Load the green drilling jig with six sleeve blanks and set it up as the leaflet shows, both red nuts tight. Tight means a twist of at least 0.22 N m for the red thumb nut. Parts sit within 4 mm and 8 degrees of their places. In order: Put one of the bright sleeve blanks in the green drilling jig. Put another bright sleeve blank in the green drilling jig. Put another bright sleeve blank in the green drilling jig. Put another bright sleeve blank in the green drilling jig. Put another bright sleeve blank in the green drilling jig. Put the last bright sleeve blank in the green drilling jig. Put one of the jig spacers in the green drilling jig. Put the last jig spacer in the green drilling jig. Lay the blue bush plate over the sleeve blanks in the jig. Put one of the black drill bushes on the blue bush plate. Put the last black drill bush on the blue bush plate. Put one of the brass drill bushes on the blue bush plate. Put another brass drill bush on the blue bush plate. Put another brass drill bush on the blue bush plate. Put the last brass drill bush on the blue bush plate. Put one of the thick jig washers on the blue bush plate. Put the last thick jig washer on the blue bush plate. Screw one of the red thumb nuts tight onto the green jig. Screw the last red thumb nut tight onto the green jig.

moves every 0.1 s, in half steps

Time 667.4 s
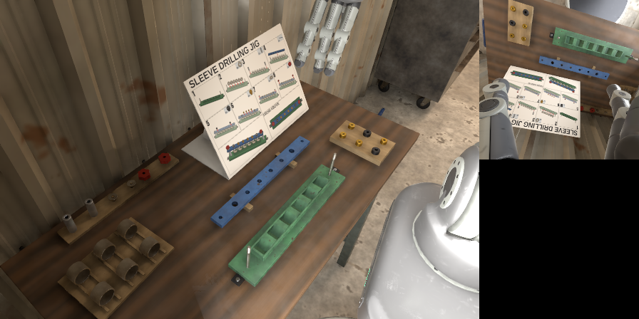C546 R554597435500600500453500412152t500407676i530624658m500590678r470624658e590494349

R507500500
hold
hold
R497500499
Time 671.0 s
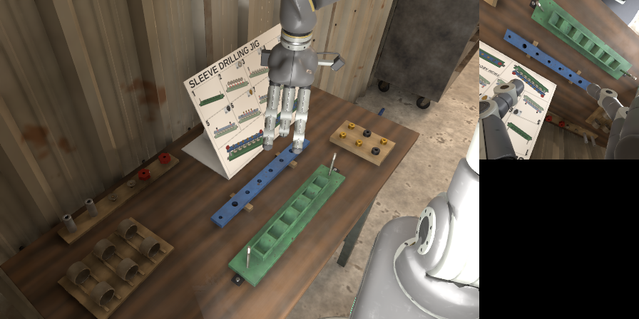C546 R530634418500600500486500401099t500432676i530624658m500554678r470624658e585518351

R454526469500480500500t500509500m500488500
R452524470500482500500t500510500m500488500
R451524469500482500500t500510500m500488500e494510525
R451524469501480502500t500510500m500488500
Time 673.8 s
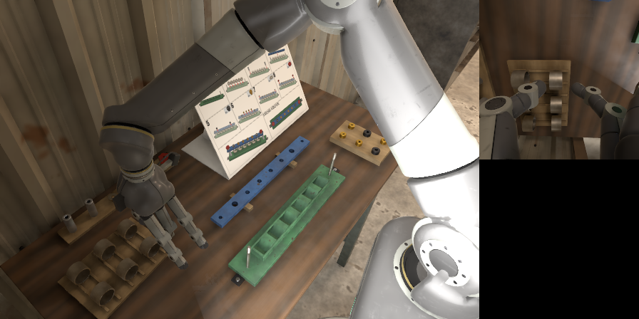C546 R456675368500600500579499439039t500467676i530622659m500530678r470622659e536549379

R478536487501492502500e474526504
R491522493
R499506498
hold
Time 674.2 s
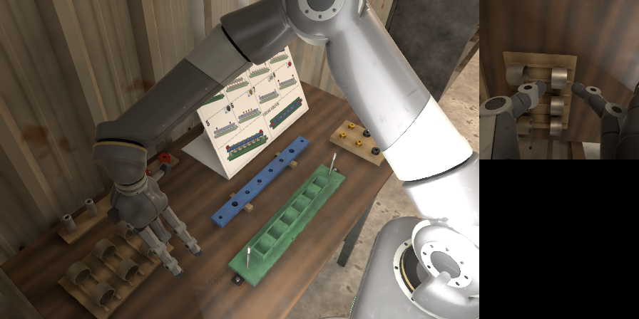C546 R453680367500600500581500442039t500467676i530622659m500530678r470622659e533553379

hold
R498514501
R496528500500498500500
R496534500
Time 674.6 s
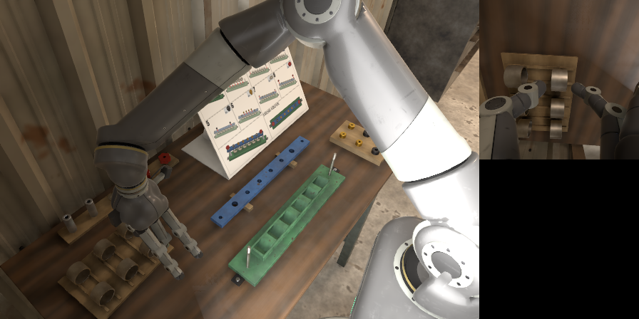C546 R453683367500600500581500442039t500467676i530622659m500530678r470622659e531555380

R497532499
R502528499
R500522500
R500514500
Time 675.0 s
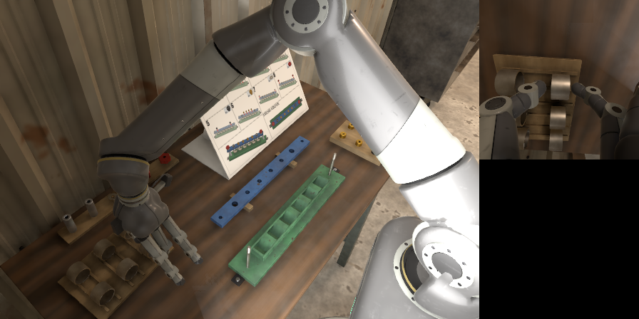C546 R452689367500600500582500442039t500467676i530622659m500530678r470622659e529559380

hold
hold
hold
Rt500505500i500502498m500495500r500502498
Rm500494500
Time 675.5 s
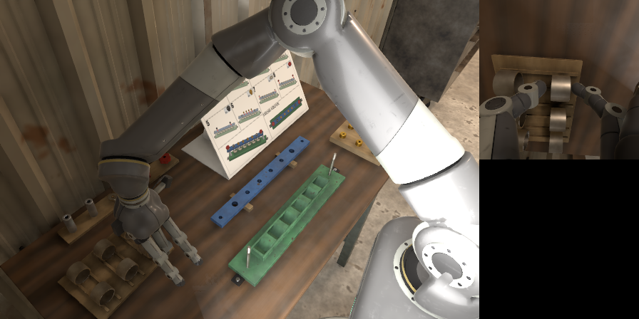C546 R452690367500600500582500442038t500468676i530622659m500529678r470622659e528559381

Rt500505500
Rt500505500i500503497m500494500r500503497
Rt500505500m500494500
Rt500505500m500494500
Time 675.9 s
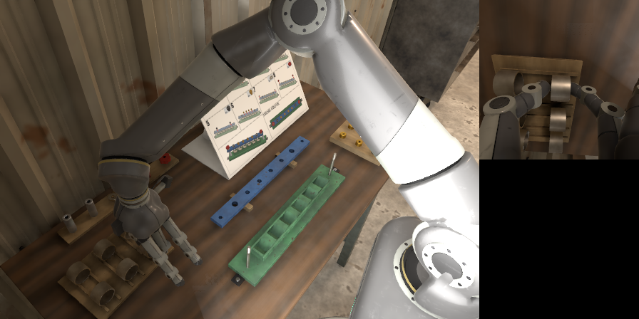C546 R452690367500600500582500442025t500474676i530621660m500522678r470621660e528559381

Rt500505500m500494500
Rt500505500m500494500
Rt500505500m500494500
Rt500505500m500494500
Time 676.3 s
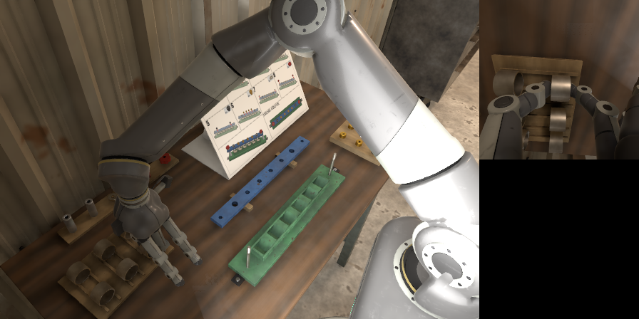C546 R452690367500600500582500442013t500479676i530621661m500515678r470621661e528559381

Rt500505500m500494500
Rt500505500m500494500
Rt500505500m500495500
Rt500505500
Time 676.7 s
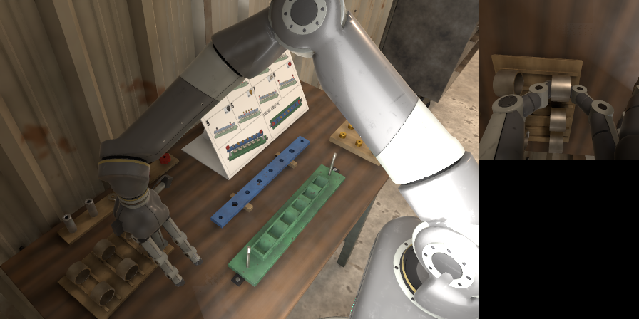C546 R452690367500600500582500442002t500484676i530621661m500509679r470621661e528559381

Rt500501500m500497499
Rt500507496i500502498m500486493r500502498
R500496500t500514493i500498501m500474486r500498501
R503480501500502500500t500520490i500495504m500469481r500495504
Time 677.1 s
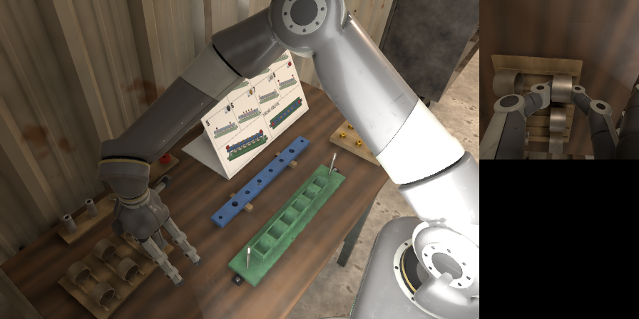C546 R452690367500600500582500442000t500487675i530619662m500505677r470619662e528559380

R508464502500506500500i500493505r500493505
R528460511500522500500i500495504m500471483r500495504
R548466522500540500500i500497502r500497502
R565474531499554498500i500499500r500499500
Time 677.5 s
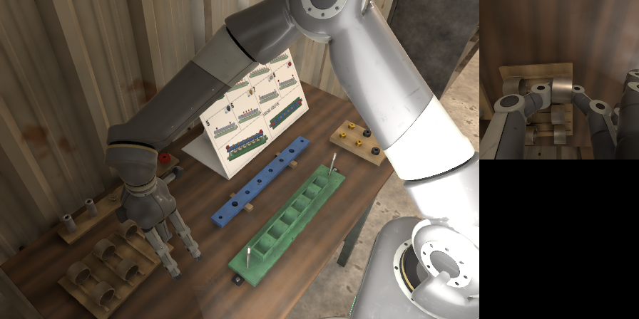C546 R458682369499600500570501429000t500487675i530608670m500504677r470608670e535551379

R573482533499562498500
R575488532500564500500i500501499r500501499
R578490533500564500500
R578492533499564498500e548468495
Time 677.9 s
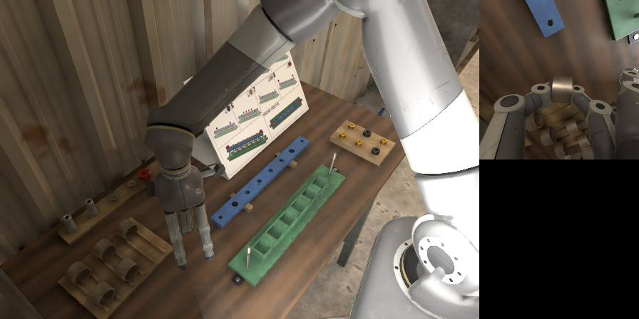C546 R475679377499600500528501404000t500487675i530603673m500504677r470603673e547541377

R576494534499564498500
R576494534499562498500
R576494534499562498500
R576494534499562498500
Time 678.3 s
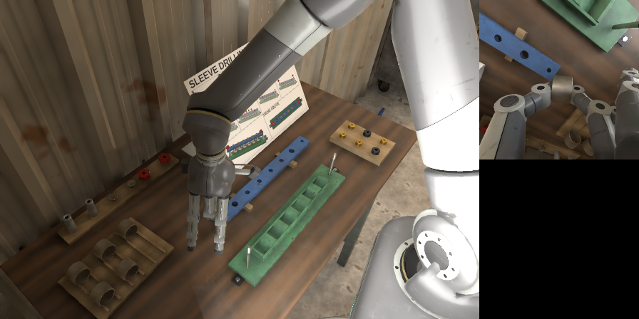C546 R492677385500600500479500402000t500487675i530603673m500504677r470603673e557534375

R576494534501562497500
R576494534502564499500
R575492532500564500500
R576492534499562498500
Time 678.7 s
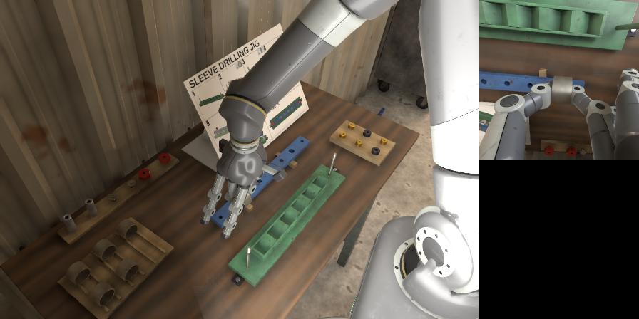C546 R507676392500600500439500421000t500487675i530603673m500504677r470603673e565529370

R576494534499562498500
R575494532500564500500
R576494534502564499500
R578494533501564497500
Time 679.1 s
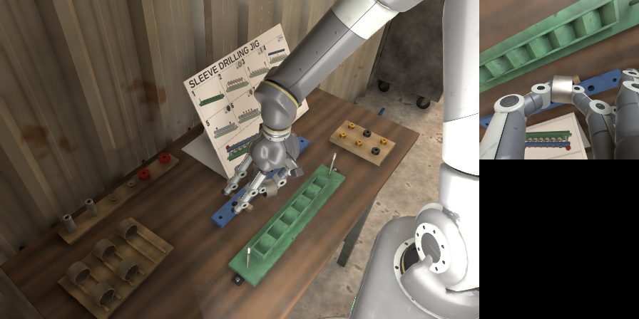C546 R526675401500600500406500466000t500487675i530603673m500504677r470603673e572525366

R576496534499562498500
R576494534500562500500
R576496534502564499500
R576498534502564499500
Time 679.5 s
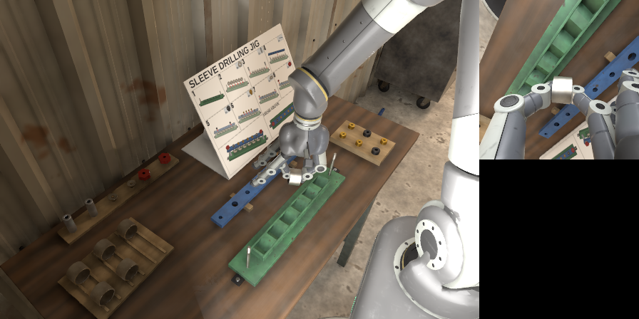C546 R541674408500600500400500508000t500487675i530603673m500504677r470603673e577523364

R575500532499562498500
R571506530499558498500
R563514527502552499500
R542526519502534499500
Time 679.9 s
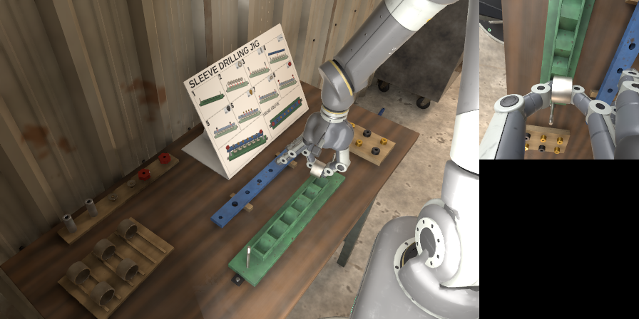C546 R559675416500600500418500557000t500487675i530603673m500504677r470603673e580524365

R520532509500516500500
R507522503
R500506500502500499500
hold
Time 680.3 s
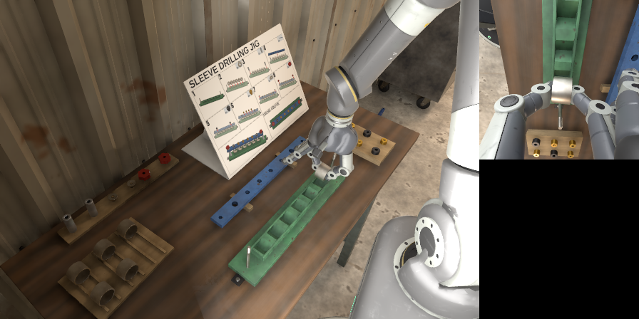C546 R561680417500600500422500563000t500487675i530603673m500504677r470603673e580526370

hold
R501512502
R501522502499500498500
R500520500
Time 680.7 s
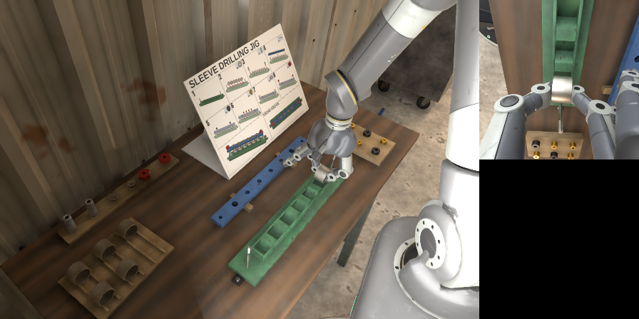C546 R561683417501600500422501563000t500487675i530603673m500504677r470603673e579528372

R500514500
R502512499
R500512500
hold
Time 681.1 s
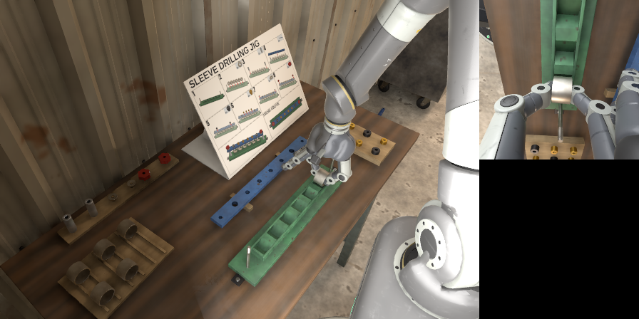C546 R562686417501600500422501563000t500487675i530603673m500504677r470603673e578529374

R500502500
hold
hold
Rt500515493i500504498m500478488r500504498
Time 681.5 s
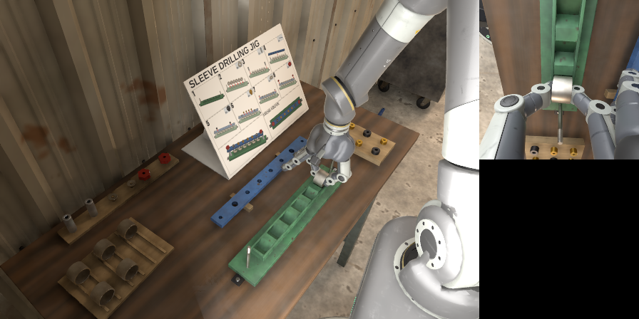C546 R562686417501600500422501563000t500487675i530603673m500504677r470603673e578530375

Rt500505498i500501499m500492497r500501499
Rt500499500i500501500m500501500r500501500
Rt500498500i500499501m500502500r500499501
Rt500497500i500496503m500503500r500496503
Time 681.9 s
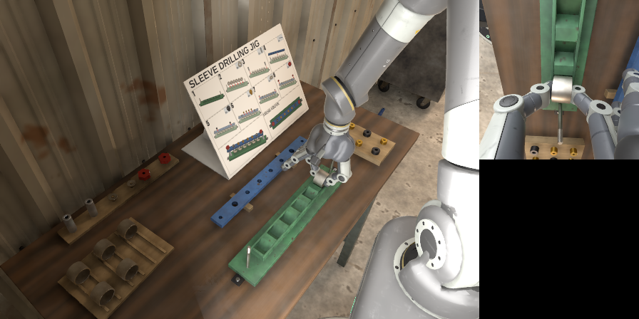C546 R562686417501600500422501563000t500486675i530604673m500507678r470604673e578530375

Rt500496500m500503500
Rt500488500i500510493m500515500r500510493
Rt500481500i500510493m500522500r500510493
Rt500485500i500519487r500518487
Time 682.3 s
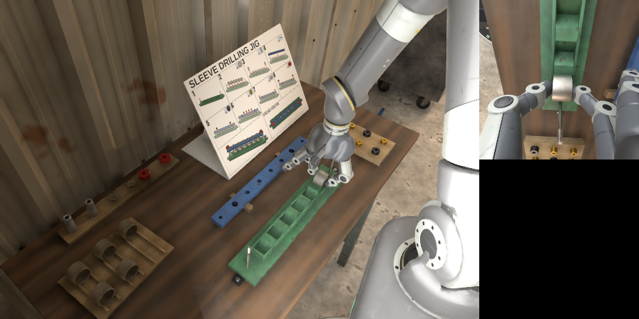C546 R562686417501600500422501563018t500477675i530605672m500518677r470605672e578529375

Ri500513491r500513491
Ri500511492r500512491
Ri500511491r500515488
R500498500i500506495r500511491
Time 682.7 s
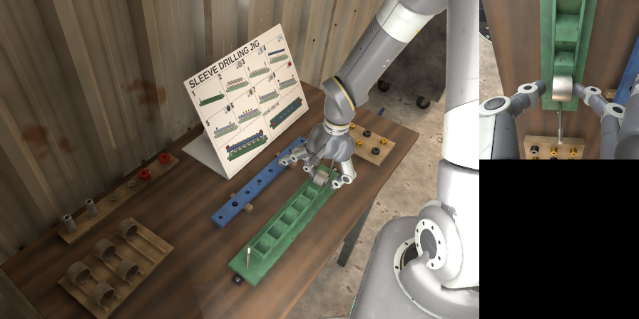C546 R562686417501600500422501563039t500467675i530618663m500530678r470616665e578529375

R497484502t500500501i500506495
R494468501i500503497
R485458495
R470458485i500502498
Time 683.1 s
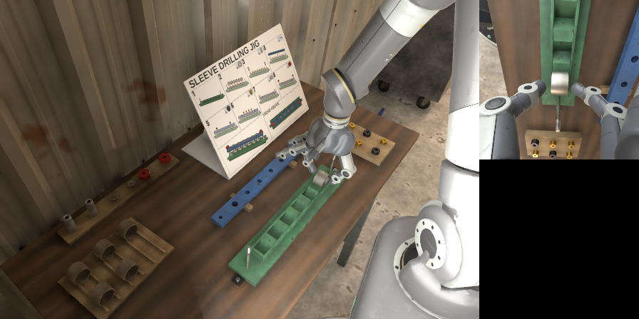C546 R561681417501600500422501563040t500467676i530622659m500530678r470624657e578526369

R445466475i500504496e489484467
R423476465
R409486461
R403492463498498501500
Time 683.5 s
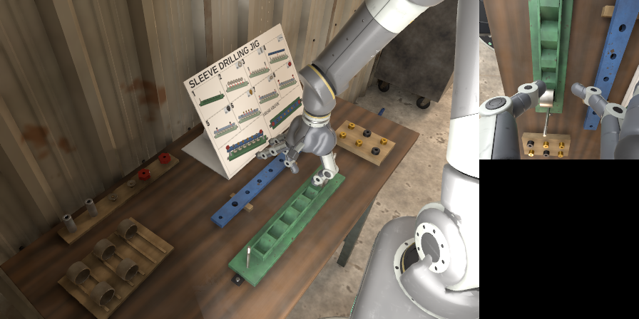C546 R544674410501600500422501563040t500467676i530622660m500530678r470625657e573523363

R404496464
R404498464
R404498464500498500500
R404498464
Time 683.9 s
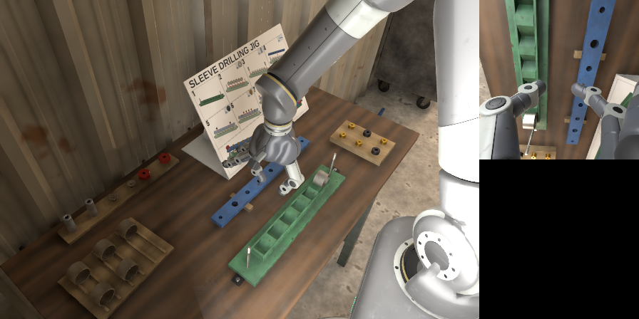C546 R523673401502600499422502562040t500467676i530622660m500530678r470625657e564524361

R404500464
R404500464501498502500
R404500464
R404500464
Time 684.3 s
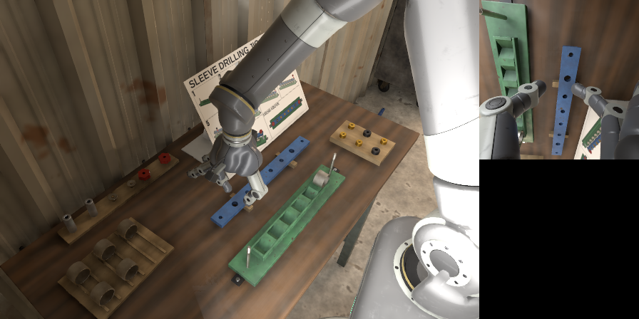C546 R501673393502600500421501561040t500467676i530622660m500530678r470625657e553527360

R404500464499498503500
R405500466
R405500466
R402500465
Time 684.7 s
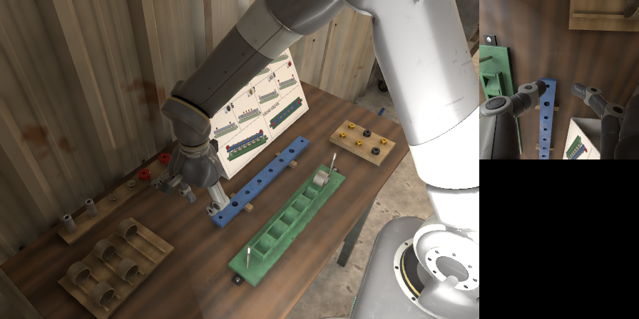C546 R480673384501600500421501561040t500467676i530622660m500530678r470625657e542532359

R404500464501498502500
R404500464
R404502464
R405502466500498500500
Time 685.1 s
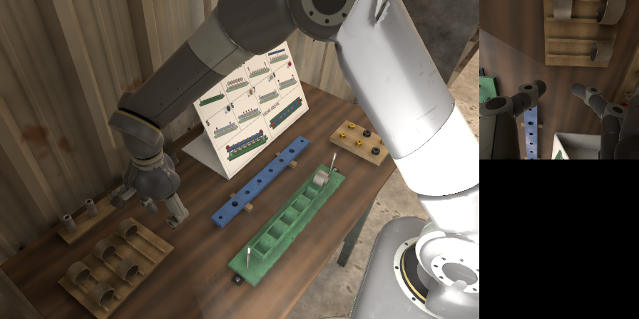C546 R458674376501600500420501560040t500467676i530622660m500530678r470625657e529539357

R404504464e449542496
R404506464501498502500
R406510468
R413514468
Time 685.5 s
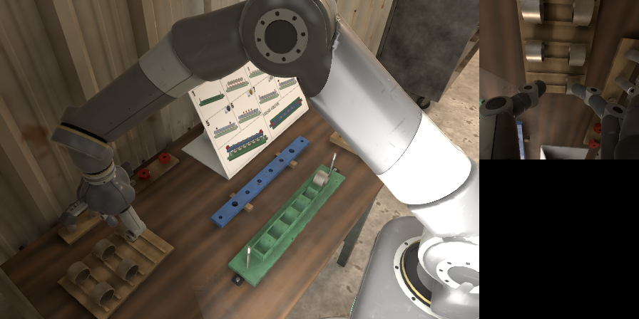C546 R437675368502600500419501559040t500467676i530622660m500530678r470625657e516550354

R437522477499498503500
R465524488
R486516497
hold
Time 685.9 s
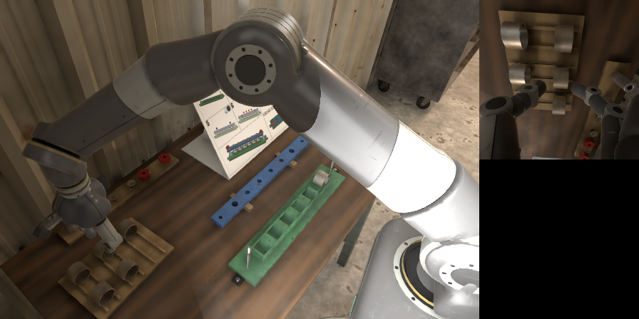C546 R427679364501600500419501559040t500467676i530622660m500530678r470625657e510558353

R500500500501500502500
hold
R500502500
R501514502
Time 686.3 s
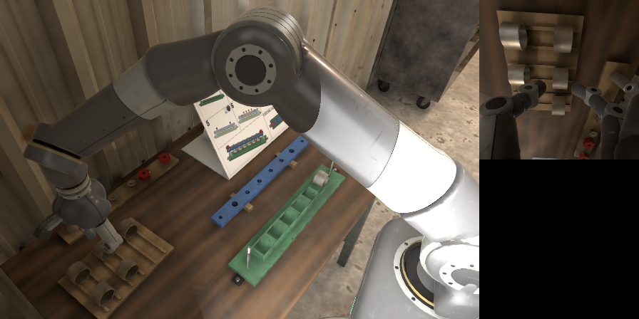C546 R427680364500600500419500559040t500467676i530622660m500530678r470625657e510558353

R504528502
R504534502
R501534502
R500530500
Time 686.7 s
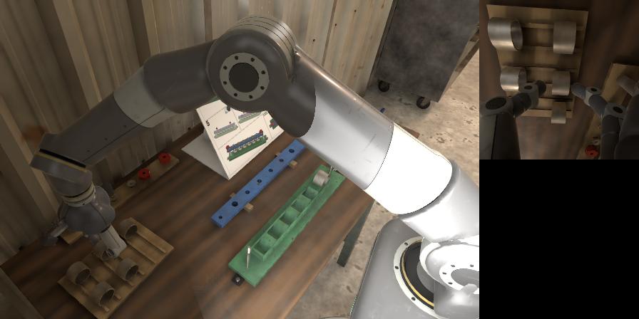C546 R427687364501600500419501559040t500467676i530622660m500530678r470625657e508561354

R500524500501500502500
R500514500
hold
hold
Rt500505500i500503497m500497501
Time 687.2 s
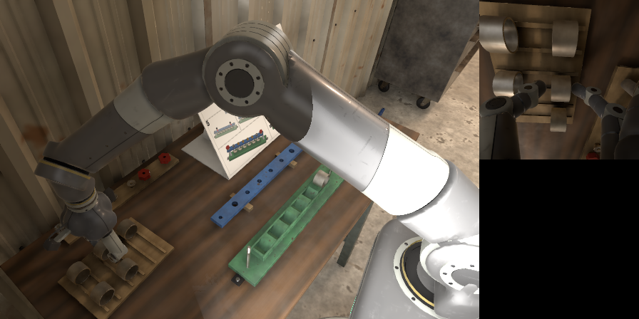C546 R427690364500600500419500559040t500467676i530622660m500530678r470625657e507563354

Rt500506500m500496501
Rm500496500
Rt500506500m500494500
Rt500506500m500494500
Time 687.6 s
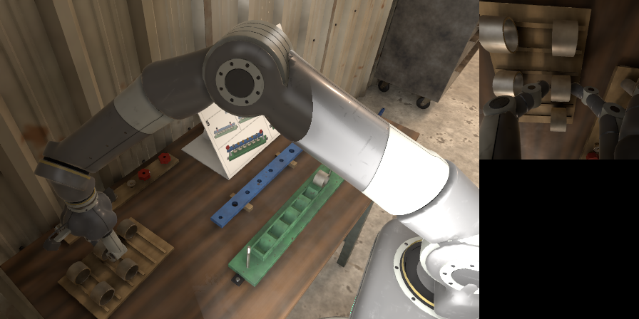C546 R427690364500600500419500559031t500472676i530621660m500527678r470625657e507563354

Rt500506500m500495500
Rt500506500m500495500
Rt500506500m500494500
Rt500506500
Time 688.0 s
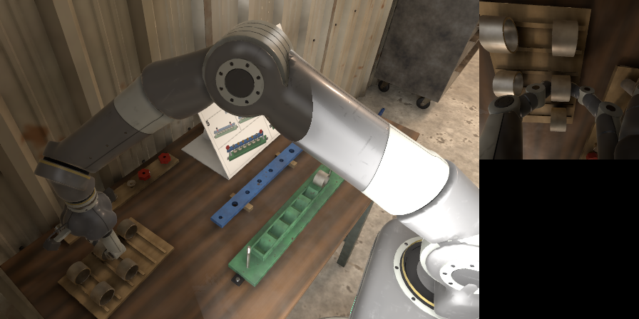C546 R427690364500600500419500559017t500480676i530621660m500520678r470625657e507563354

Rt500506500m500494500
Rt500506500m500494500
Rt500506500m500494500
Rt500506500m500494500
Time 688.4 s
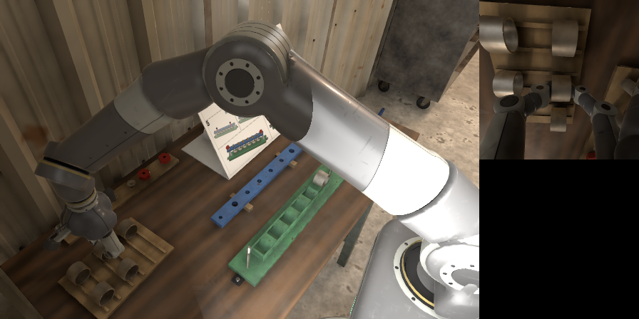C546 R427690364500600500419500559004t500486676i530621660m500513678r470625657e507563354

Rt500505500m500494500
Rt500504499i500503497m500495498
Rt500510495i500501499m500484492r500497502
R500496500t500518490i500497502m500473484r500494505
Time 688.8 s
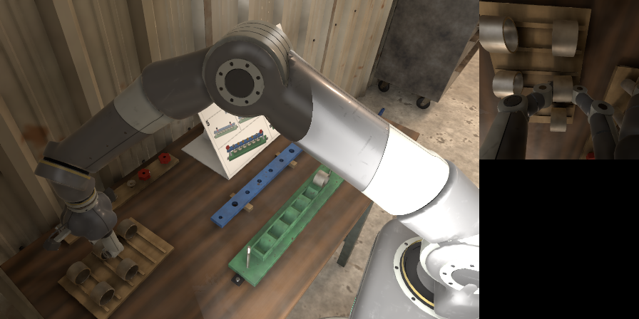C546 R427690364500600500419500559000t500489676i530620661m500509678r470624658e507563354

R502480499t500521489i500494505m500469482r500493506
R507462500500498500500i500493505m500470483r500492506
R532452507500494500500i500495504r500492506
R558452512500492500500i500496503r500492506
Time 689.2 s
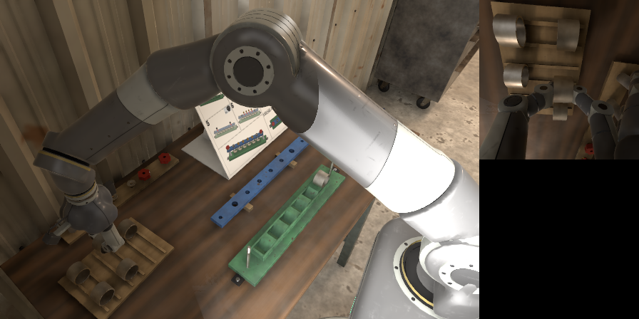C546 R430683365500600501418499557000t500491675i530612668m500508677r470614665e511557354

R580464520i500494504r500492505
R591476527i500497502r500492505
R596486531r500492505
R596492531i500499501r500492505
